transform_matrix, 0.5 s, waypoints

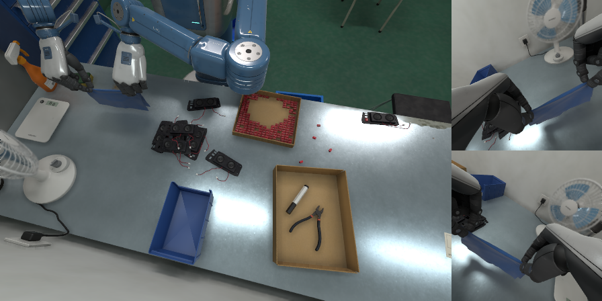R 544 -328 156, -3 17 -98, 99 12 -1, 0, tips 20 56 176, 23 75 177, 9 64 89, -15 62 79, -32 60 72. L 522 -137 156, 1 -17 -99, -99 -11 1, 0, tips 22 -58 174, 23 -77 176, 9 -64 89, -14 -61 79, -31 -59 72. Camera 964 366 830, -36 -10 -93, -22 98 -2
right matrix: -0.121 0.992 -0.028 0.544 0.977 0.124 0.172 -0.328 0.174 -0.006 -0.985 0.156; gripper: 0.000; thumb: 0.020 0.056 0.176; index: 0.023 0.075 0.177; middle: 0.009 0.064 0.089; ring: -0.015 0.062 0.079; little: -0.032 0.060 0.072
left matrix: 0.112 -0.994 0.005 0.522 -0.979 -0.112 -0.169 -0.137 0.169 0.014 -0.986 0.156; gripper: 0.000; thumb: 0.022 -0.058 0.174; index: 0.023 -0.077 0.176; middle: 0.009 -0.064 0.089; ring: -0.014 -0.061 0.079; little: -0.031 -0.059 0.072

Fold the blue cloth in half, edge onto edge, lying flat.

right matrix: -0.121 0.992 -0.028 0.544 0.977 0.124 0.171 -0.328 0.174 -0.006 -0.985 0.156; thumb: 0.023 0.075 0.169; index: 0.026 0.058 0.170; middle: 0.009 0.064 0.088; ring: -0.015 0.062 0.078; little: -0.031 0.060 0.071
left matrix: 0.112 -0.994 0.006 0.523 -0.979 -0.112 -0.169 -0.137 0.169 0.014 -0.986 0.156; thumb: 0.026 -0.092 0.158; index: 0.030 -0.044 0.159; ring: -0.015 -0.061 0.080; little: -0.030 -0.059 0.073
